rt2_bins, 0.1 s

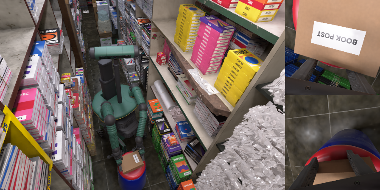R 471 -412 452, 23 -11 -97, -90 34 -26, 69. L 558 -185 452, 24 -7 -97, -89 37 -24, 69. Base. Camera 1060 -767 2130, -48 53 -71, 72 69 3

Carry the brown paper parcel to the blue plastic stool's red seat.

0 128 128 128 128 128 128 95 128 128 128 128 128 128 95 128 128 128
